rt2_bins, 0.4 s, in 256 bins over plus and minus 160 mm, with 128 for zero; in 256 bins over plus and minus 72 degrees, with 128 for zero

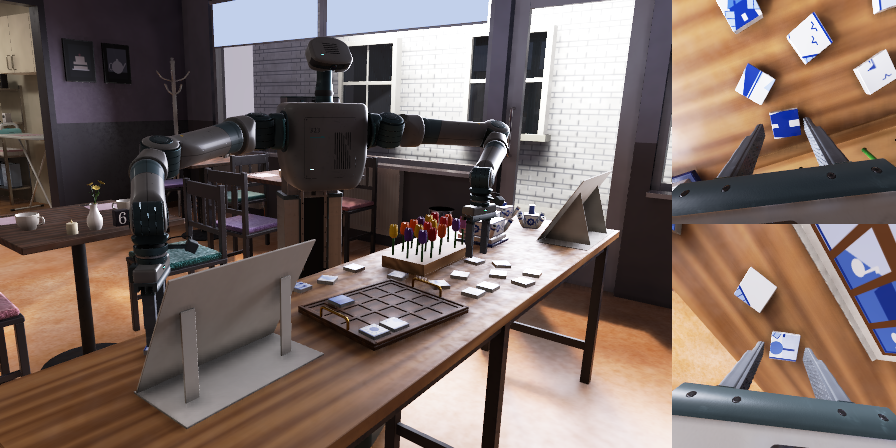R 681 -596 779, 0 0 -100, 97 -24 0, 68. L 351 458 779, 0 0 -100, 31 -95 0, 68. Base. Camera 1804 -591 1276, -91 33 -23, 34 94 1

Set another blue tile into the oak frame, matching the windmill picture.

0 128 128 128 128 128 128 119 127 128 116 128 128 128 119 128 128 128
